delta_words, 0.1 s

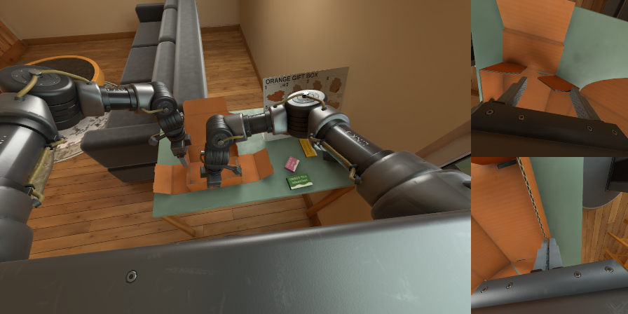R -103 643 279, -21 98 -3, 17 0 -99, 2. L -219 619 397, 1 100 -5, -18 6 98, 85. Base. Head -6 58. Camera 708, 0 85 53, 100 0 0

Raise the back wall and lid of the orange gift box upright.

R left 1 down 9 away 1 tipaway 0 close 2 L right 3 up 1 near 23 tipnear 1 close 1 B500500500
